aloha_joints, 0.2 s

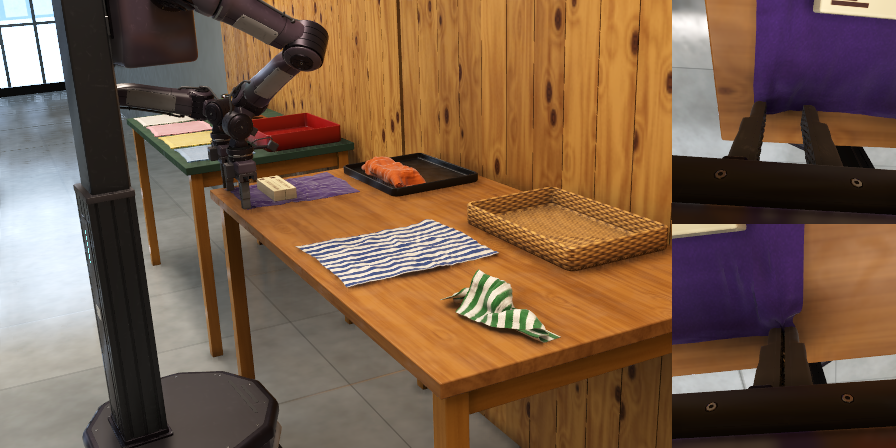R joints 60 10 -120 98 -58 -34 2, 238 -15 13, 0 -1 -100, -10 -99 0, 1. L joints -27 17 -10 110 -47 -76 -123, 261 175 21, 0 0 -100, -11 -99 0, 30. Torso joints 880. Base. Camera -461 -1933 588, 43 85 -30, 88 -46 -6
[-0.470, 0.295, -0.176, 1.927, -0.821, -1.329, -2.146, 0.27, 1.054, 0.181, -2.102, 1.702, -1.008, -0.589, 0.026, 0.01, 0.880, 0.000, 0.000, 0.000]

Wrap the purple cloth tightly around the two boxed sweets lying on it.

[-0.467, 0.297, -0.178, 1.923, -0.820, -1.326, -2.146, 0.27, 1.052, 0.181, -2.103, 1.698, -1.004, -0.587, 0.023, 0.02, 0.879, 0.000, 0.000, 0.000]
